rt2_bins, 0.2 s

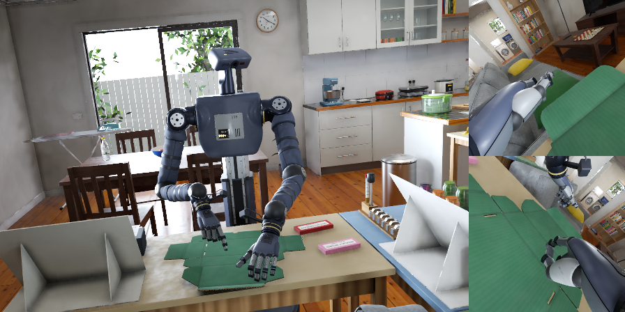R 465 -66 33, 13 6 -99, 90 41 14, 0, tips 33 78 94, 29 110 121, 5 41 64, -10 37 59, -22 38 55. L 722 80 39, 20 -22 -96, -95 20 -24, 0, tips 64 -95 80, 23 -80 105, 5 -84 111, -13 -79 106, -32 -68 91. Base. Camera 1799 112 659, -98 -6 -21, -4 99 -9

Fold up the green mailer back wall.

0 130 128 127 128 129 128 255 128 128 128 128 128 128 128 128 128 128 128 128 128 128 128 130 128 127 128 129 128 255 128 128 128 128 128 128 128 128 128 128 128 128 128 128 128 145 128 128
